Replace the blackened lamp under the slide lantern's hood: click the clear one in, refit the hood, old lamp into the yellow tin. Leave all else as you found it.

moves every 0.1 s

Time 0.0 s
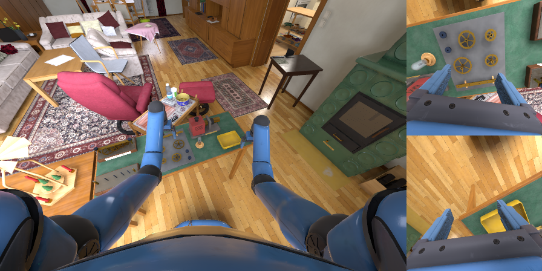C552 R573687374500600500400500499094e561640296 L442669380500600500400500500094e444635304

hold
B501500500
B505501500
R500500500 L500500500 B510502500
B514503500
B518504500
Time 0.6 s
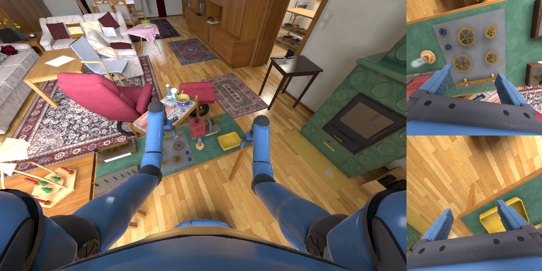C552 R573686374500600500400500499094e560640298 L442668380500600500400500500094e443635306

B522505499
B526505499
B528506500
B530506500
B531507499
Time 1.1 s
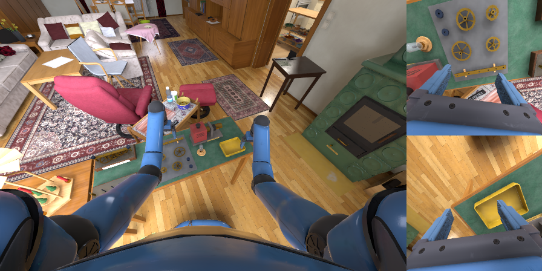C552 R573687374500600500400500499094e561640296 L442669380500600500400500500094e444635304

B532507499
B531507500
B530506500
B529506500
B526505500
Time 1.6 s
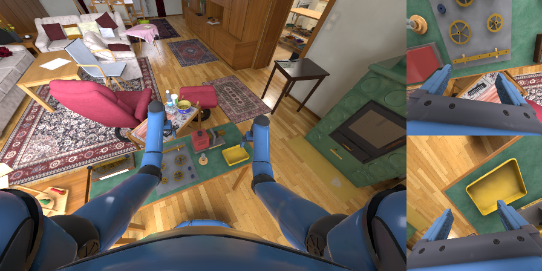C552 R574687374500600500400500499094e561640297 L442669380500600500400500500094e444634305

B523504500
B520504499
B516504499
B510502500
B506501500
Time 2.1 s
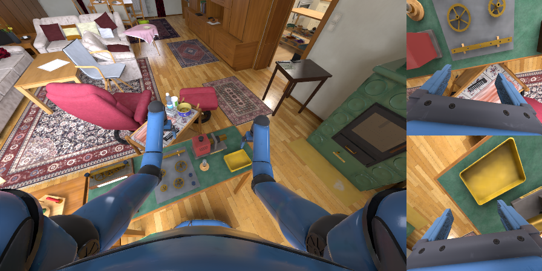C552 R574687374500600500400500499094e561640295 L442669380500600500400500500094e444634303

hold
hold
hold
hold
hold
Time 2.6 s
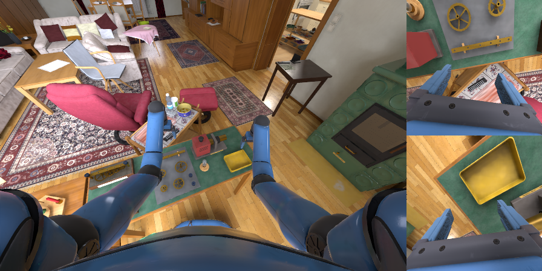C552 R573687374500600500400500499094e561640296 L442669380500600500400500500094e444635304

L509499501502502500466
L521498501504505499500
L534497500506507499500
L544495500508509498500
L549495501509510498500
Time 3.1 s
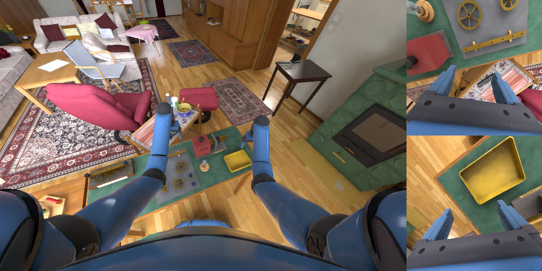C552 R574687374500600500400500499094e561640296 L456668380502600509401501510070e449637300

L549495501510511498500
L549495501510511498500
L549496501509510498500
L548495502509510497500
L546495501509510497500
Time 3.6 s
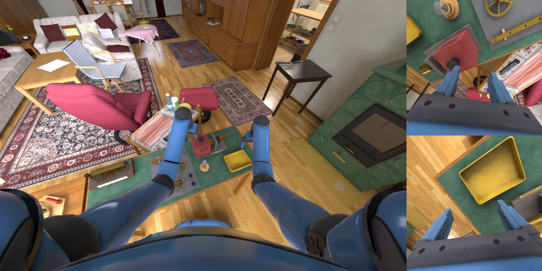C552 R574687374500600500400500499094e561640296 L483665381509596525405501530060e458639295

L536496500507508498500
L524498500505505499500
L512499501
hold
L500499500500501500500
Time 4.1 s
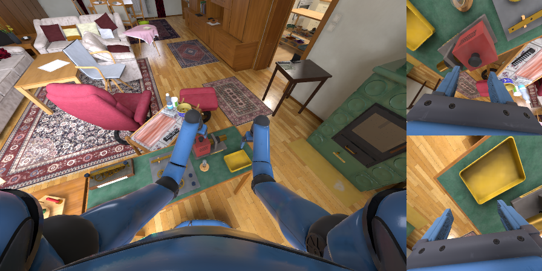C552 R573687374500600500400500499094e561640296 L494664382513594532407500537060e462640294

hold
hold
L500507501500500499492
L501515502
L501522503
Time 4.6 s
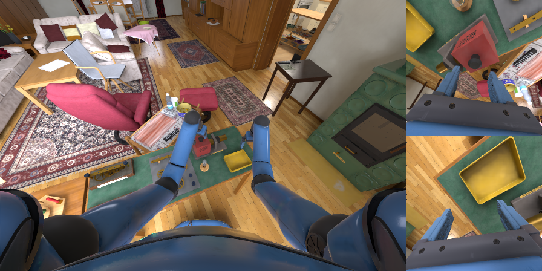C552 R573687374500600500400500499094e561640296 L494666382514594532408500538060e461640293

L502525504500501500500
L502522504
L501516503
L501512502
L501510501
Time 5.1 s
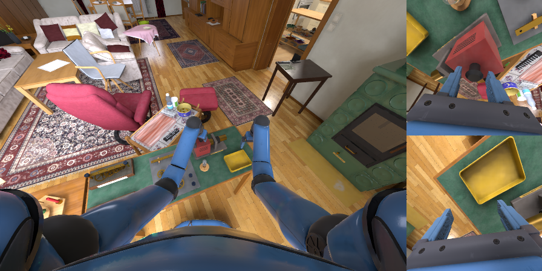C552 R573687374500600500400500499094e561640296 L495678384514594531408501539052e461641292

L501506500
L500502500
hold
L500499500500500500460
L500499500500500500460
L500500500500500500460
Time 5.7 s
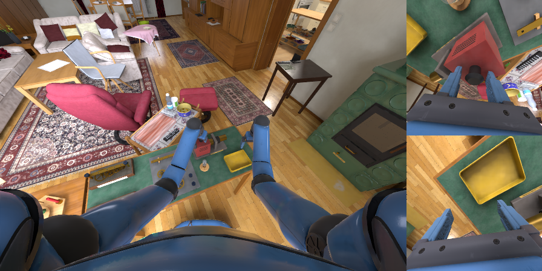C552 R573687374500600500400500499094e561640296 L496680384514594531408501539052e461641292

hold
hold
L500499499500500500460
hold
L500499500
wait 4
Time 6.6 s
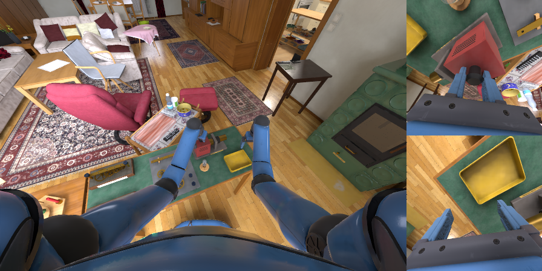C552 R573687374500600500400500499094e561640296 L496680384514594531408501539035e461641292

hold
hold
L500498499
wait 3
L500492500
L500482500
